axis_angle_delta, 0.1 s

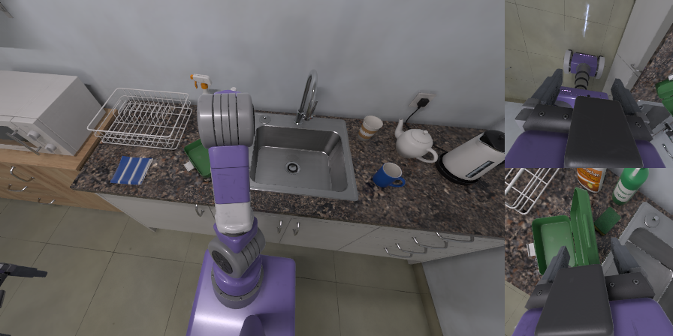R 169 -662 204, 30 -51 -81, -73 -67 15, 80. L 430 -3 368, 0 0 -100, 0 -100 0, 94. Camera -22 -69 842, 6 -53 -84, -99 -12 0

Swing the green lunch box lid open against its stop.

right position: -0.5 0.8 1.8; rotation: 0.70 0.50 -0.52 0.1
left position: 0.0 0.0 0.0
